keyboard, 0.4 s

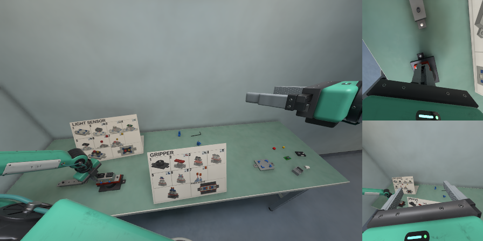R 201 131 256, -51 32 80, 86 11 51, 110. L -487 702 323, 0 100 1, 32 -1 95, 9. Base. Head 15 40. Camera 1638, 0 64 77, 100 0 0

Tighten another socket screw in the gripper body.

L> d1 s5 q43 z13
